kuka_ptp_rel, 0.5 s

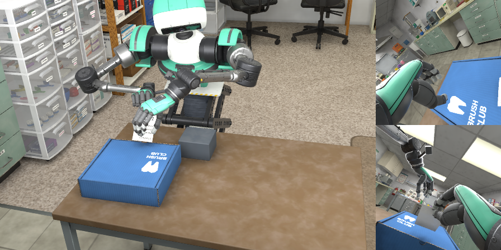R joints 86 45 -83 129 -33 -68 100, 600 -11 168, 85 30 -42, 45 0 90, 0, tips 15 42 123, 24 52 125, 7 53 125, -10 43 56, -22 42 51. L joints 114 26 -74 58 97 -52 -17, 776 58 204, 22 -23 -95, -67 67 -32, 40, tips 15 -19 124, 21 -74 125, 4 -74 125, -12 -75 121, -27 -77 109. Torso joints 80. Base. Camera 1933 587 926, -83 -27 -49, -29 96 -5

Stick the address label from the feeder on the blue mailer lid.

R: PTP_REL {A1 0.32, A2 2.52, A3 0.76, A4 -2.82, A5 -0.24, A6 5.29, A7 2.97}
L: PTP_REL {A1 0.18, A2 -0.01, A3 0.03, A4 0.00, A5 -0.01, A6 -0.10, A7 0.06}
L: GRIP(40.0)
SET_torso({t1 -0.9})
